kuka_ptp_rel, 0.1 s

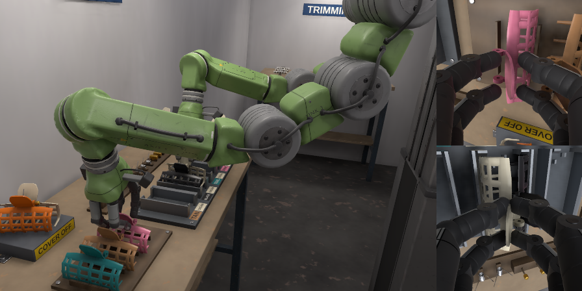R joints -19 -2 57 50 157 123 69, 513 38 956, -1 34 -94, -3 94 34, 0, tips 18 -5 146, 18 7 146, -18 7 146, -18 -6 146. L joints 27 19 29 56 141 146 11, 535 345 935, 1 -34 -94, -2 94 -34, 14, tips 19 15 146, 18 -15 146, -18 -15 146, -18 15 147. Torso joints 793. Base. Camera 190 898 1333, 24 -90 -35, -96 -27 4

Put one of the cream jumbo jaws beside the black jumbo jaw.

R: PTP_REL {A1 -0.01, A2 0.08, A3 -0.40, A4 -0.02, A5 0.27, A6 -0.49, A7 0.18}
L: GRIP(14.6)
